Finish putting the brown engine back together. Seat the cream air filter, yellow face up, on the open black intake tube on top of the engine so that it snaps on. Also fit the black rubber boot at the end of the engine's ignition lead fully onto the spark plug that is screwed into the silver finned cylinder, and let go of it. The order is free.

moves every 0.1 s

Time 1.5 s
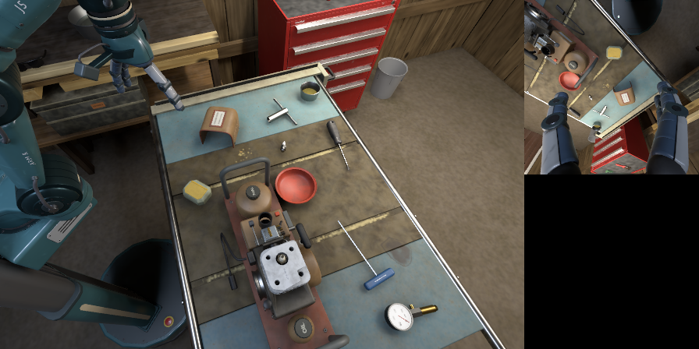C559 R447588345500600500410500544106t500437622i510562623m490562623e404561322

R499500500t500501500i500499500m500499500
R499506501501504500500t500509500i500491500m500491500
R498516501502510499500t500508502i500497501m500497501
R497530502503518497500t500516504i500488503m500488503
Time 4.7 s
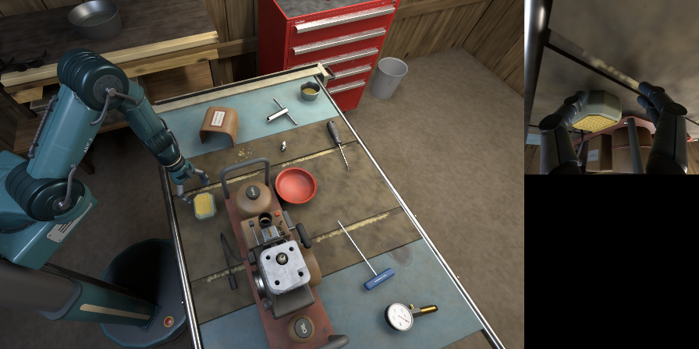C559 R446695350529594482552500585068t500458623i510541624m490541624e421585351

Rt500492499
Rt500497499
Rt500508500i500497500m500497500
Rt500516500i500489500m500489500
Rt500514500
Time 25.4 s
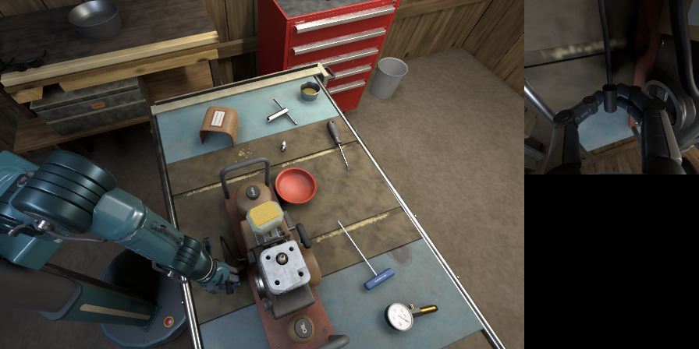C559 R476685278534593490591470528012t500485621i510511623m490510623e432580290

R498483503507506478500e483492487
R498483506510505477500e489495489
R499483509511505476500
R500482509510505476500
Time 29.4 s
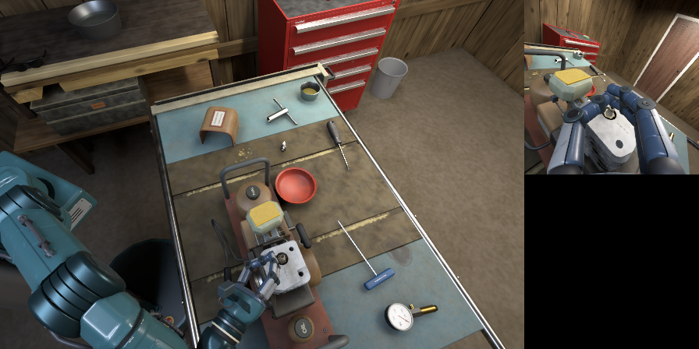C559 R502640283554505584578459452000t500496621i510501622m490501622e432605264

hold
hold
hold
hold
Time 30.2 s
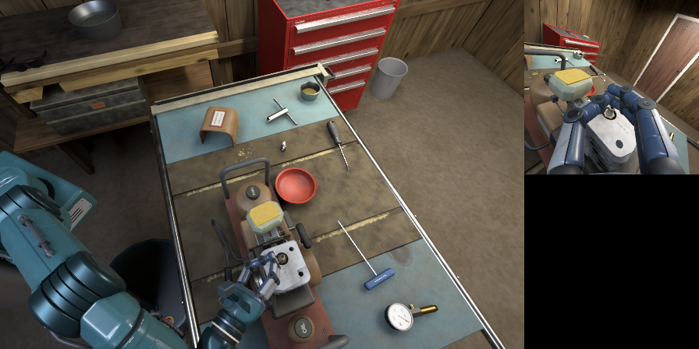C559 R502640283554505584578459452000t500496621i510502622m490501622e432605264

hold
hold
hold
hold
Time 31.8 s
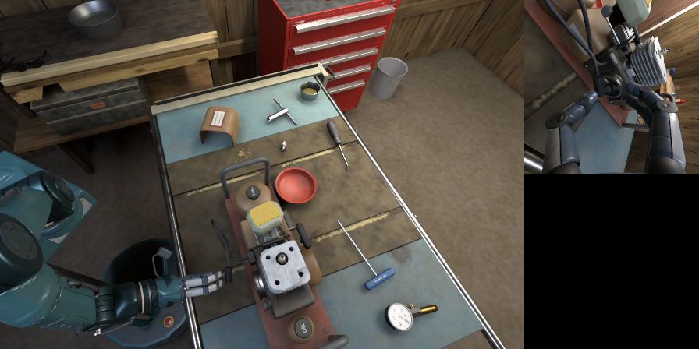C559 R469664279584546530554421470035t500475622i510524623m490524623e416581269

R492514505492504500500
hold
R499500501
hold
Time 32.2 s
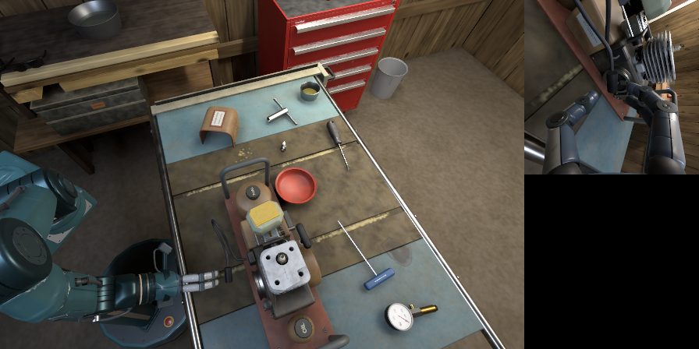C559 R467668279585548523553419474034t500476622i510524623m490524623e417583268

R500500502m500499500
R507502504t500504499i500497499m500496499
R514505506501501501500t500503500i500497500m500497500
R516507507502501501500t500504499m500496499
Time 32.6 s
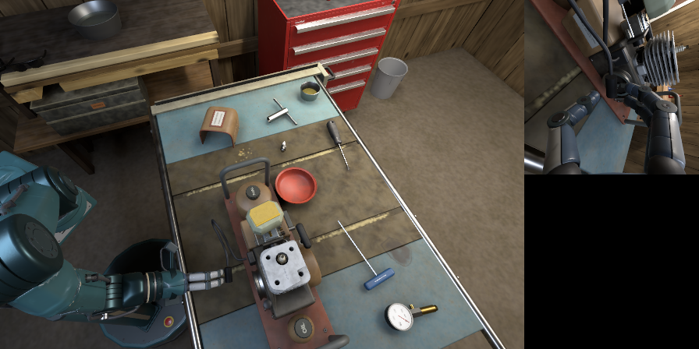C559 R471670281584548524553420473029t500478622i510522623m490522623e420584270

R515507506502501500500t500510497i500492498m500492498
R513506505t500501500i500499500m500498500
R510505504t500506499i500495499m500495499
R505503503t500495502i500503501m500503501
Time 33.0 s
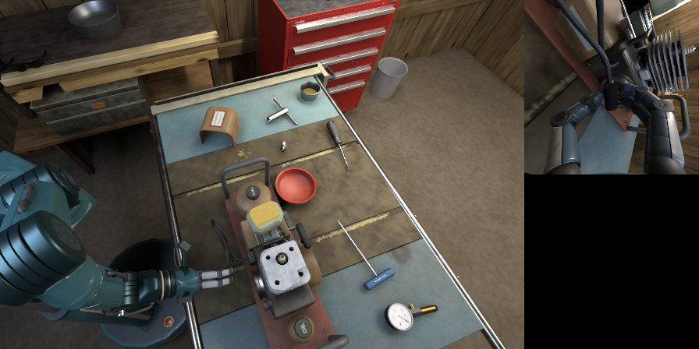C559 R476672282585548524553420471020t500483621i510518622m490517622e424588272

R501501502i500502501m500503501
hold
Rt500503501i500497501m500497501
Ri500496500
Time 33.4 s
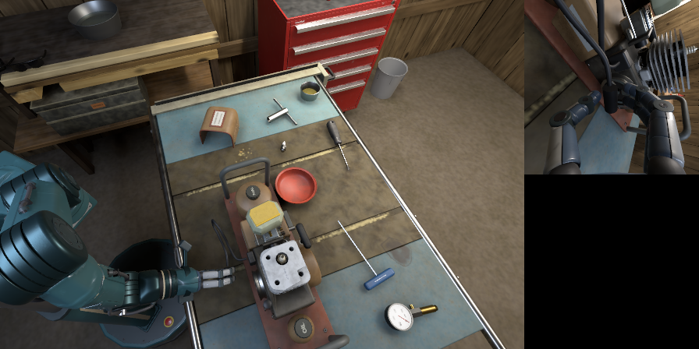C559 R476672282585548524553420471024t500481622i510519623m490519623e425588272

Ri500495500m500495500
Rt500505500i500495500m500494500
Rt500505500i500495500m500494500
Rt500506500i500495500m500494500
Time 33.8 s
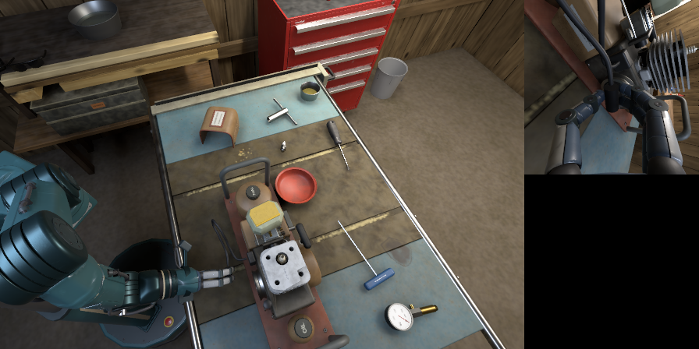C559 R476672282585548524553420471015t500485623i510515624m490514624e425588272

Rt500502499i500499499m500498499
Rt500510496i500493498m500493497
Rt500518491i500487495m500486494
Rt500523487i500483492m500482491
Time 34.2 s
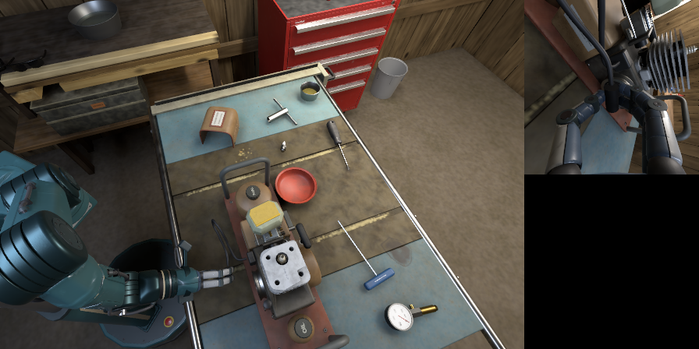C559 R476672282585548524553420471012t500487622i510514623m490513623e425588272

Rt500522488m500482492
Ri500482492
Rm500482492
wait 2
R502490499503500499500
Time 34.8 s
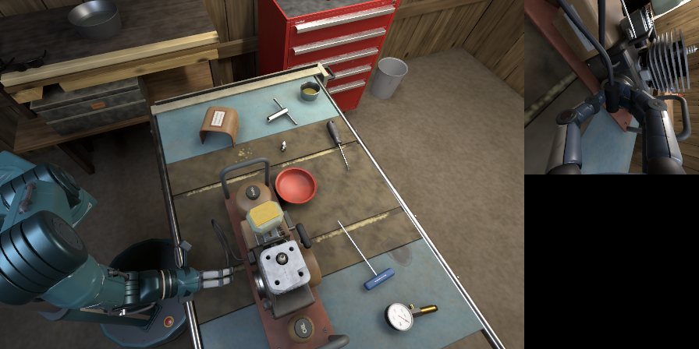C559 R476672282585547524553420471011t500487622i510513623m490513623e425588272

R504479497507500499500
R507468494510500498500
R509461492513500497500
R512457492516500496500
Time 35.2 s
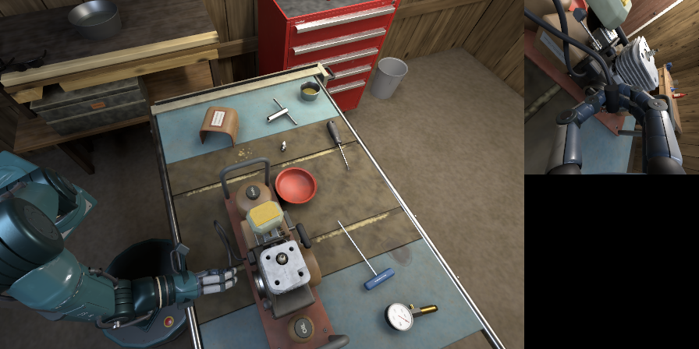C559 R480658279586540531550425458011t500487622i510513623m490513623e421581274

R514458494517499496500
R516465497517495497500
R517474500516491498500
R518482502514487498500
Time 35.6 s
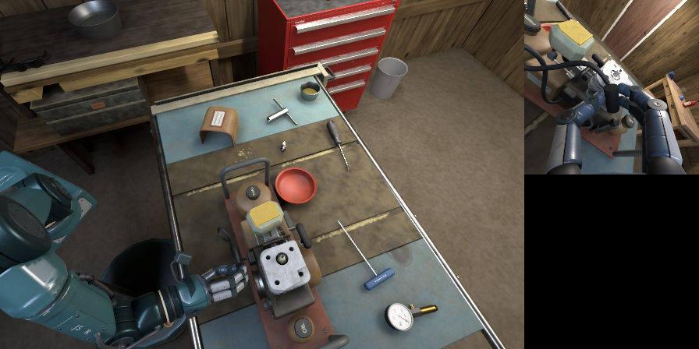C559 R487644278584528547553434446011t500487622i510512623m490513623e419578273

R519488504513484498500
R519493507513483498500
R520496509513483499500
R521497509513483499500
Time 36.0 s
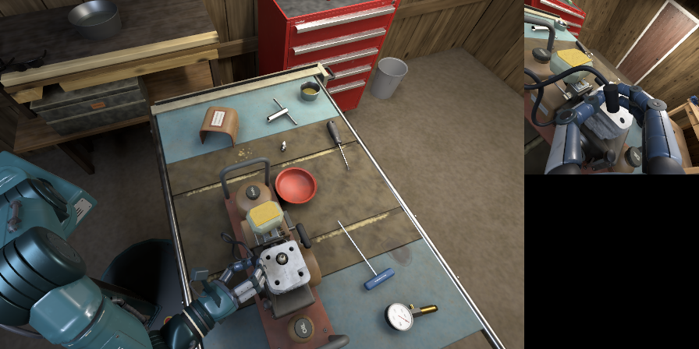C559 R496641281568515571565443450011t500487622i510512623m490513623e426588267

R520497509512484498500i500484493m500481492
R516497508510487499500
R511498506507490499500
R506498504504495499500
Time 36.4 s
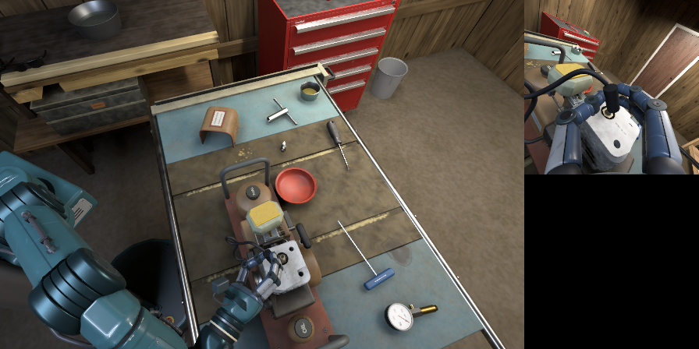C559 R502641283554504584573448456011t500487622i510512623m490513623e433604265

hold
hold
hold
R502500504503500505500
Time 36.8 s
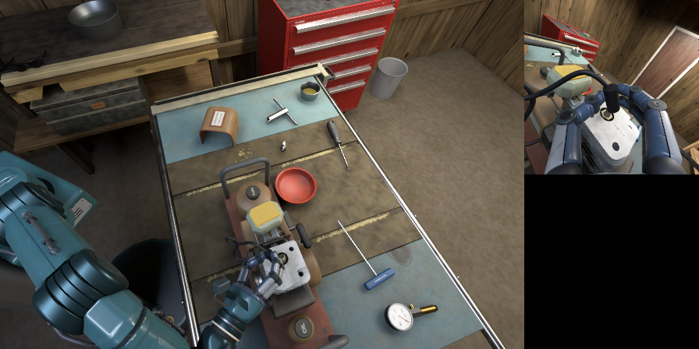C559 R502640283554504584574449455011t500487622i510512623m490513623e433605265

R506500506506500510500
R508500507507501513500
R508501506508501514500
R507502506508501513500
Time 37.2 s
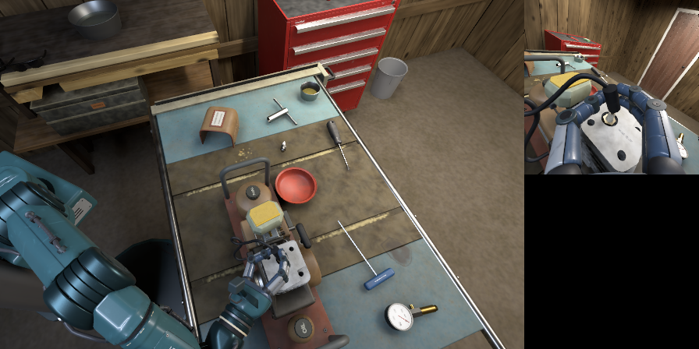C559 R505641285553504584581469450011t500487622i510512622m490514624e435608266

R506503505506501510500i500486494m500480491
R504505502504501507500
R503507501503500505500
R501504501
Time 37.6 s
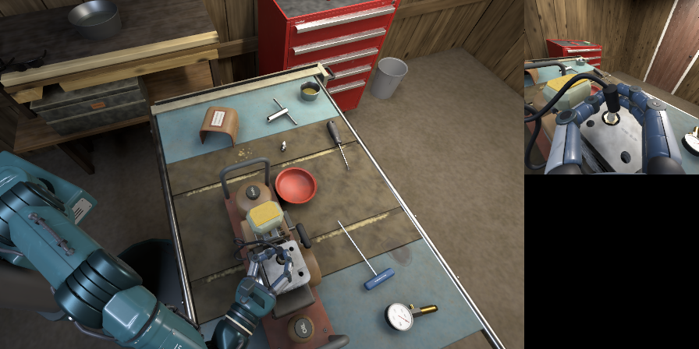C559 R507644286553504585583480449011t500487622i510512622m490513624e436612266

R500501501
hold
hold
R501500501502501504500
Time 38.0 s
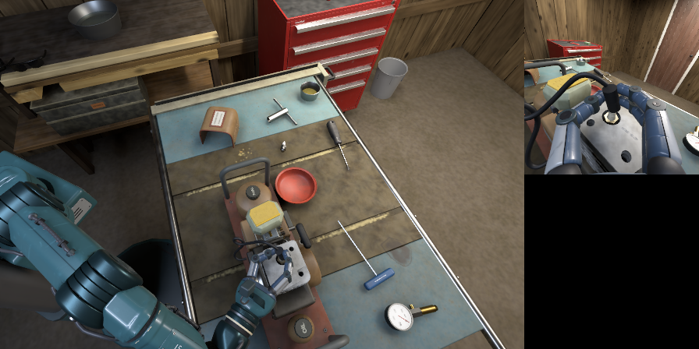C559 R507644286553504585583481448011t500487622i510511622m490513624e436612266

R501501500505501508500
R502501500507501511500
R502501500508501513500
R502501500507501512500
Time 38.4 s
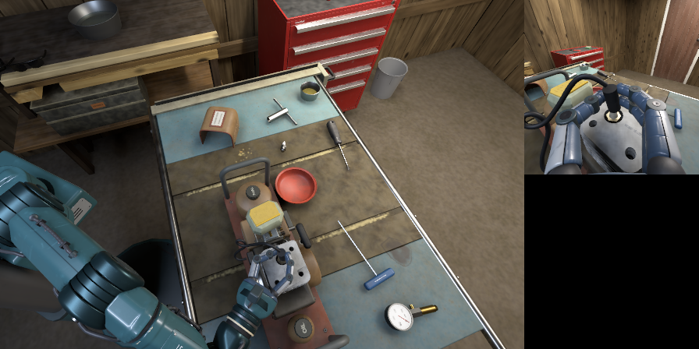C559 R508644285554504584584500446011t500487622i510511622m490514624e436614266

R501501501506501509500
R500503501503500505500
R500506502501500502500
R500507502
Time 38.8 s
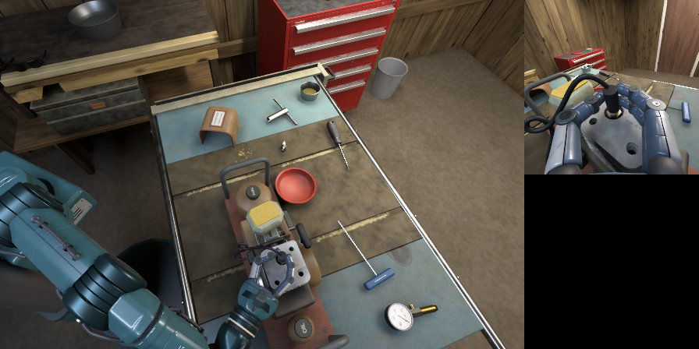C559 R508646285554504584584508446011t500487622i510511622m490513623e436616266

R499507502
R500506502
hold
R500503503
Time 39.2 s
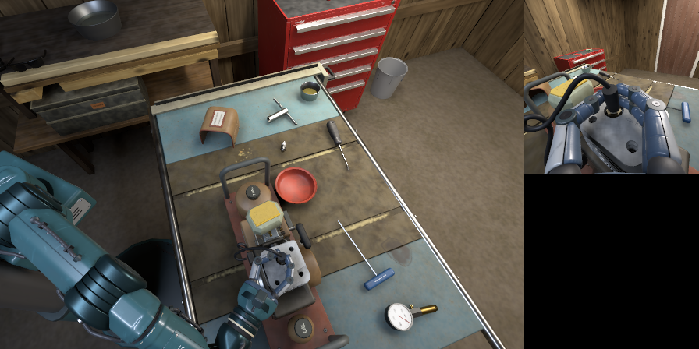C559 R508647285554503584584507446011t500487622i510511622m490513623e436618266

R500500503t500522489i500487495m500480490
R500499502
R500498502
hold
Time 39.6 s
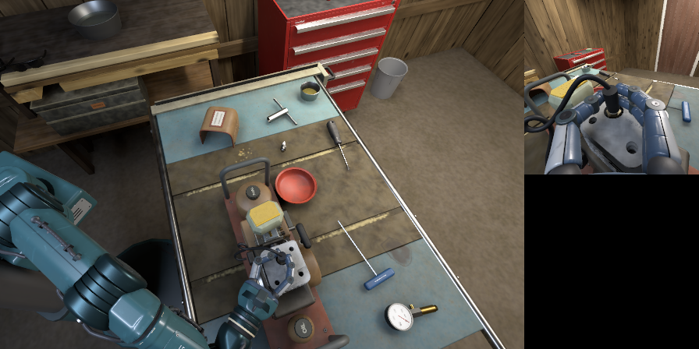C559 R508646285554504584584508446011t500487622i510511623m490513623e436617266

hold
R499501502
R500505502
R500508502
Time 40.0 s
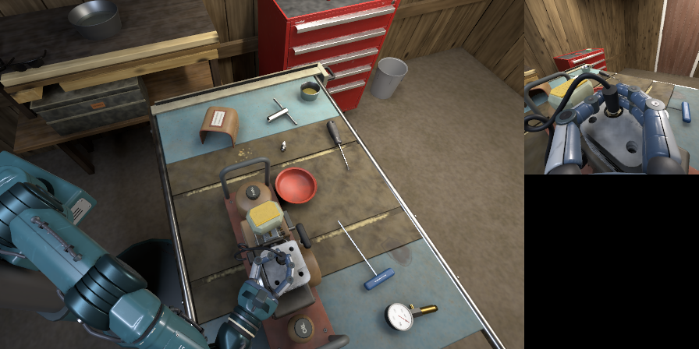C559 R508647285554504584584507446011t500487622i510511623m490513623e436617266

R500510502
hold
Ri500485493m500482493
R500503502
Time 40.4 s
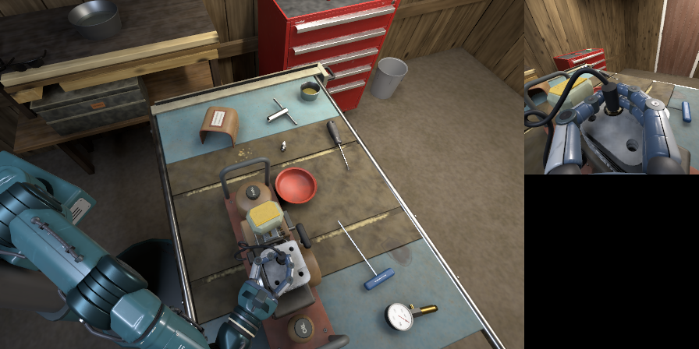C559 R508648285554503584584507446011t500487622i510511623m490513623e436619266

R500499502
R500497502
R500496502
R499496502
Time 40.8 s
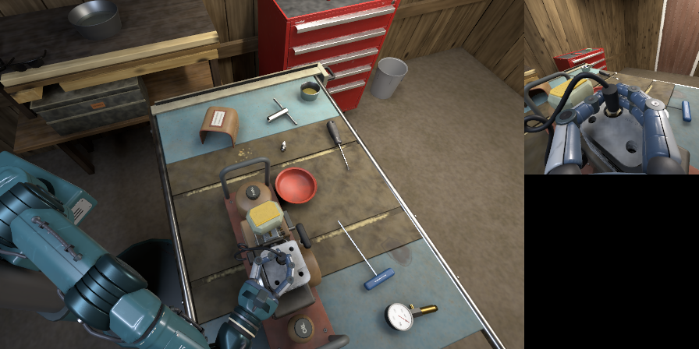C559 R508647285554504584584508446011t500487622i510510623m490513623e436617266

R499496502
hold
hold
Rt500517492i500490495m500485494
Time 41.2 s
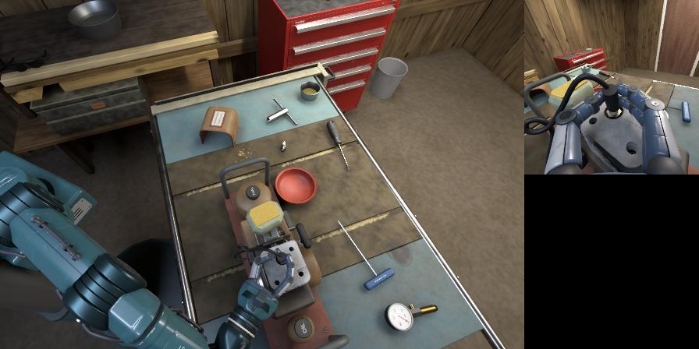C559 R508646285554504584584508446011t500487622i510510623m490513623e436616266

Rt500506498i500496499m500495499
Rt500499500i500501500m500501500
R500500503t500498500i500502500m500502500
Rt500498500i500504500m500503500
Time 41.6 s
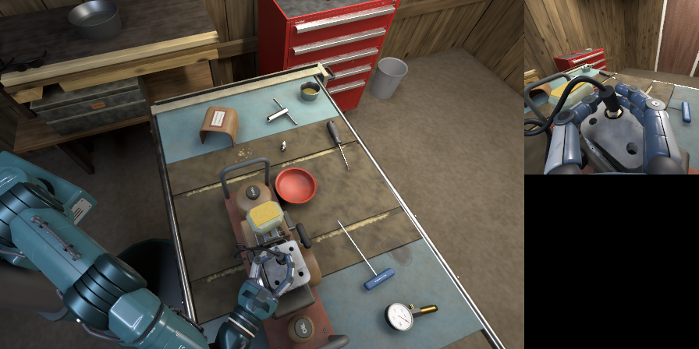C559 R508646285554504584584508446016t500483623i510511623m490515623e436616266

Rt500498499i500505500m500504500
Rt500497499i500507500m500504500
Rt500497499
hold
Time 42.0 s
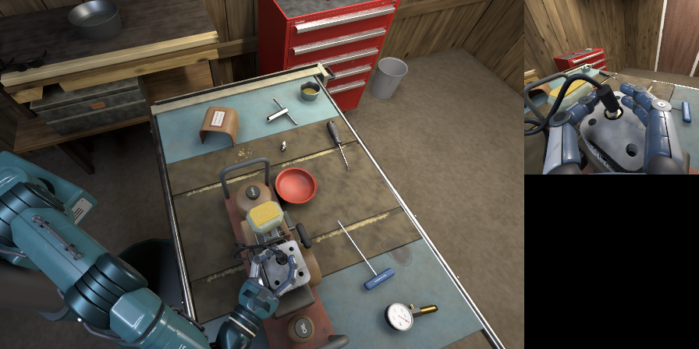C559 R509646285554504584584508446025t500479622i510518623m490519623e436616266

Rt500498500
Rt500500501
hold
Rt500502500
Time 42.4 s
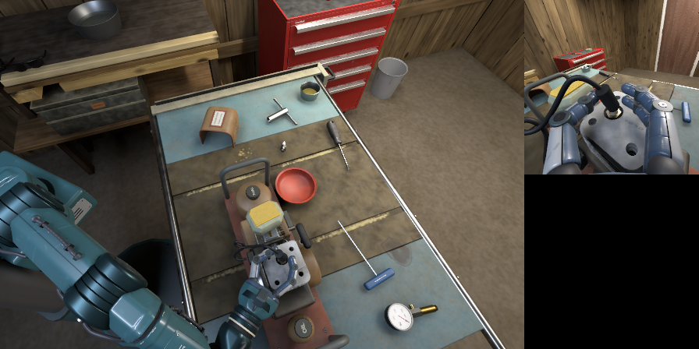C559 R509646285554504584584508446026t500478623i510519623m490519623e436616266

hold
hold
hold
hold
R498499502
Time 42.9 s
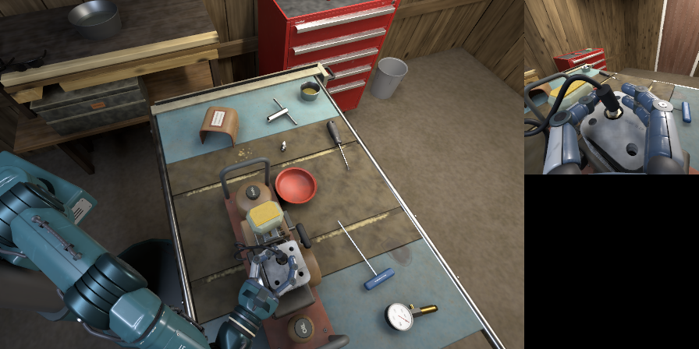C559 R509646285554504584584508446025t500480622i510519623m490519623e436616266

hold
hold
hold
R498500502499500495500
R498500502499500491500
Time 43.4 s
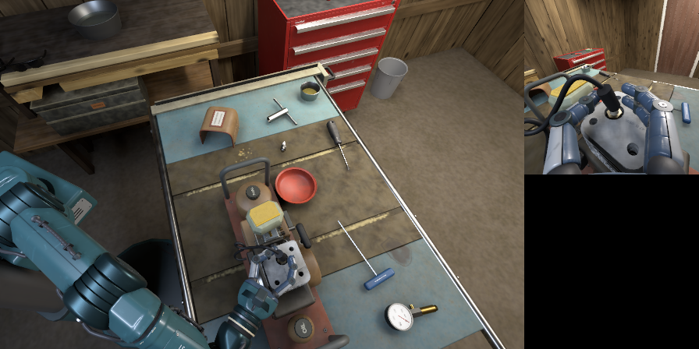C559 R508646285554503584584505446025t500480622i510519623m490519623e436616266

R497500502499500488500
R497500501500500486500
R497500501500500485500
R497499502499500485500
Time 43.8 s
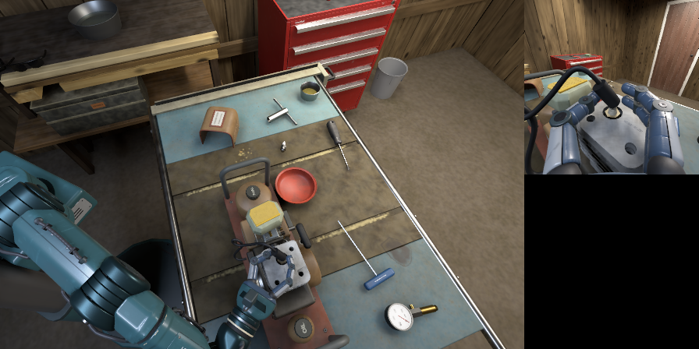C559 R507646285553493584584488446025t500479622i510519623m490519623e436621266

R497499502499500487500
R497500502500500489500
hold
R499499502500500498500
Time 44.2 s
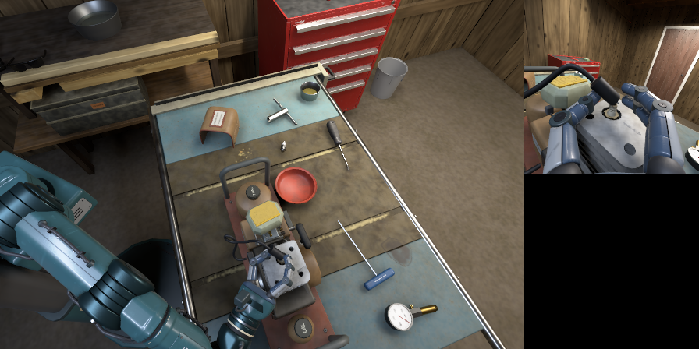C559 R507646285552486584581475446025t500479622i510519623m490519623e435627266

hold
Rt500505500i500496500m500494499
hold
Rt500505500m500494500
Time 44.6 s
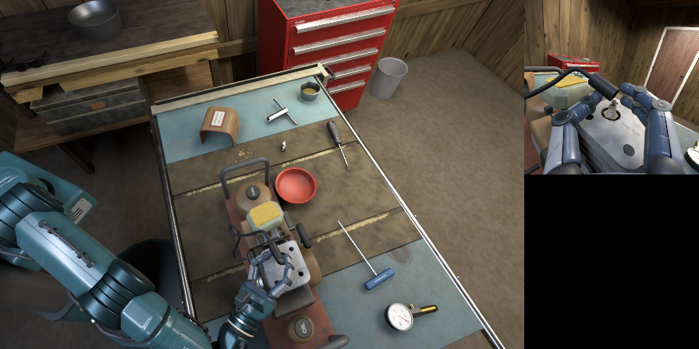C559 R507646285552485584580475446019t500483622i510517623m490516623e435627266

Rt500505500i500496500m500495500
Rt500505500i500496500m500496500
Rt500505500i500501500m500495500
Rt500505500m500500499
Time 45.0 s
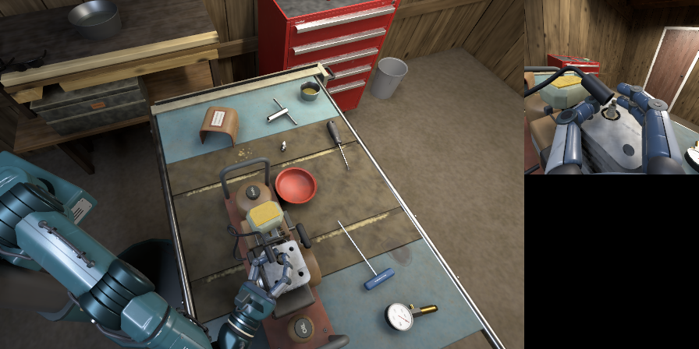C559 R507646285552485584580475446010t500488622i510513623m490512623e435627266

Rt500505500m500501500
Rt500505500
Rt500505500
Rt500504498i500497499m500496499
